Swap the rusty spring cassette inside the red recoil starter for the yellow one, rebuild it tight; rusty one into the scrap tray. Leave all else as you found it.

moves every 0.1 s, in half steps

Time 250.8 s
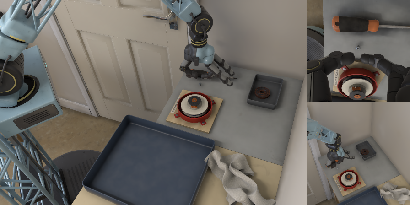C547 R519717481499600500596501472011t500480657i530623658m500514659r470622659e447559462

R500516500t500502501i500502498m500503501r500502498
R500514500r500503497
R498514500r500503497
R498512500r500505496
R500508500
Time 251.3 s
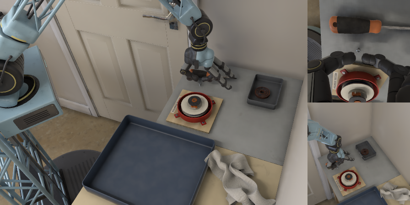C547 R519721481499600500596501472011t500482658i530624657m500516660r470621661e449561462

R502504500r500505496
R500504500r500504496
R500506500r500502498
R500508500
hold
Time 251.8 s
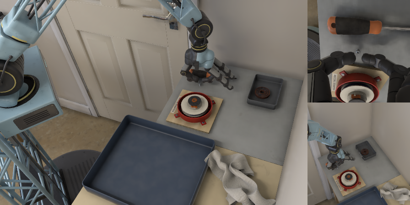C547 R519723481499600500596501472011t500482658i530624657m500516660r470625657e450562462

hold
hold
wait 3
R498508500
R498514502
R498516502
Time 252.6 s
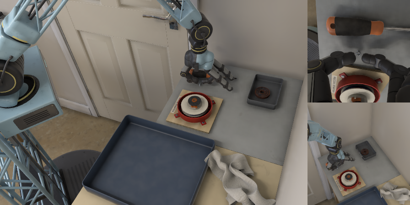C547 R518725481499600500596501472011t500482658i530624657m500516660r470625657e451563463

R500512500
R500506500
hold
Rt500502500m500499500
Rt500505500m500495500
Rt500505500
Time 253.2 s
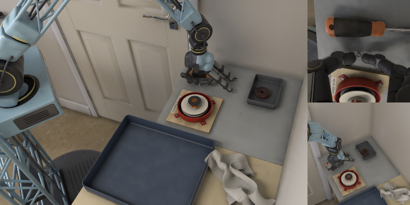C547 R518726482499600500596501472009t500483658i530624657m500515660r470625657e452564463

Rt500505500m500495500
Rt500504500m500495500
Rt500499499m500499499
Rt500501498i500498502m500496497r500495504
Ri500495504r500493506
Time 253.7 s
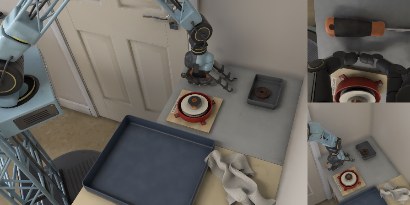C547 R518726482499600500596501472003t500485658i530624657m500512660r470624657e452564463

Rt500503498i500494505m500496498r500493506
Ri500493506r500492506
Ri500494505r500492506
Ri500493505r500492506
Ri500492505r500492505
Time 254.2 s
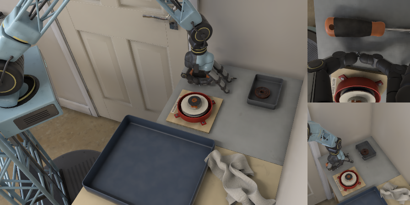C547 R518726482499600500596501472003t500485658i530615665m500511660r470612667e452564463

R500498500i500492505r500495503
R500496500
R500492500i500496503r500498501
R500490500
R500490500
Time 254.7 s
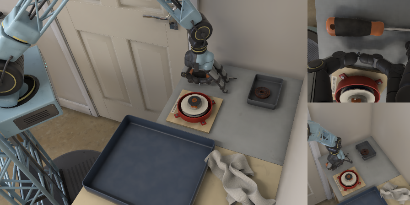C547 R519725482500600500596500472003t500485658i530606670m500511660r470606670e451564463

R500492500
hold
hold
hold
R500492500
R500484500
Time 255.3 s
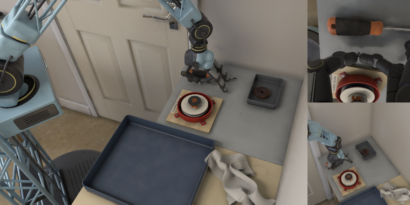C547 R519723482499600500596501472003t500485658i530606671m500511660r470606671e450563463

R500472500
R498464498
R499452496
R496444489498498500500
R493444472498494500500
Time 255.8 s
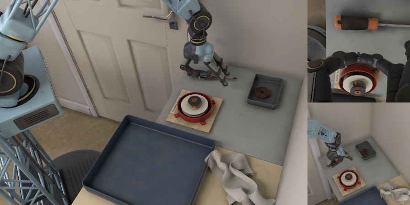C547 R518712480500600500596500473003t500485658i530606671m500511660r470606671e445556461

R488448455500492500500
R484458434502490500500
R479470417500486500500
R475488406500484502500
R477500406500484502500
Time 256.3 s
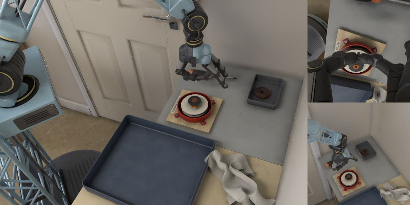C547 R513703462500600500599500484003t500485658i530606671m500511660r470606671e438547449

R481510419500488500500
R485512440500490500500
R489512463
R496512479498498502500
hold
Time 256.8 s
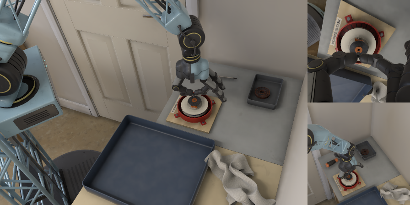C547 R510706448500600500600500492003t500485658i530606671m500511660r470606671e438546441

R500502498
hold
hold
hold
R500506502
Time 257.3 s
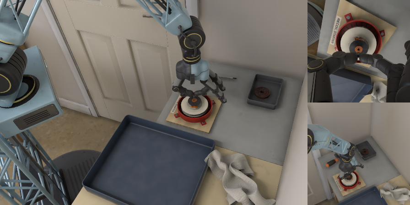C547 R510706448500600499600500491003t500485658i530606671m500511660r470606671e438547441

R500514502
R502516502
R502514502
R500510500
R498508498
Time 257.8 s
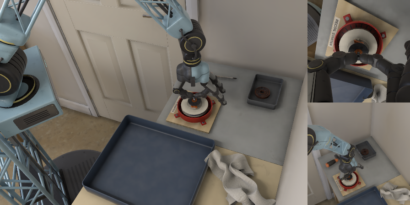C547 R510710448500600499600500491003t500485658i530606671m500511660r470606671e440549441

R498506498
R500506498502498498500
hold
R500500500500500500500
hold
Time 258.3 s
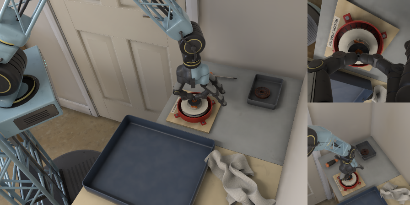C547 R510711448500600500600500492003t500485658i530606671m500512660r470606671e441549441

hold
R500500498
Rt500502499m500497499
Rt500501500m500499500
Rt500499500m500501500
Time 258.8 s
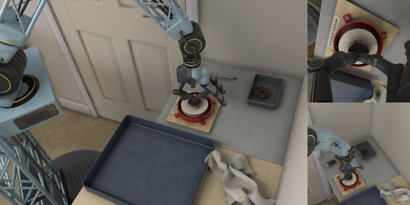C547 R510711448500600500600500492003t500485658i530606671m500512660r470606671e441549441

hold
Rt500498500m500502500
Rt500497500i500506496m500504500r500506496
Rt500494500i500512492m500507500r500512492
Rt500494500i500514490m500507500r500513491
